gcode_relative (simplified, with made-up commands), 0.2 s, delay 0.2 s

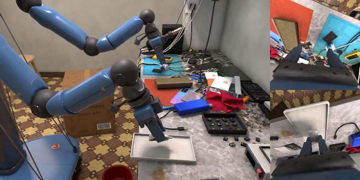R 690 -368 54, 47 -2 -88, 5 100 0, 25. L 730 180 97, 35 0 -94, -12 99 -4, 85. Camera 631 -881 474, -3 88 -47, 100 3 0

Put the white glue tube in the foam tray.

T1 G91 G1 X-0.8 Y0.4 Z-9.1 A0.0 B0.0 C0.0 S23.1
T2 G91 G1 X0.0 Y-0.1 Z0.0
